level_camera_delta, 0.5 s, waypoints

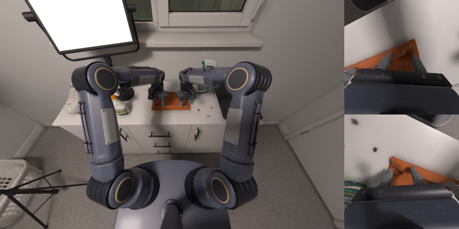R 89 605 496, 5 100 -1, -90 4 -44, 50. L -91 605 496, -5 100 -1, -90 -4 44, 57. Base. Head 0 56. Camera 663, 0 83 56, 100 0 0

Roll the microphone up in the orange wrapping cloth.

R468500489516393494507 L531499489516607506499 B500500500 E501499
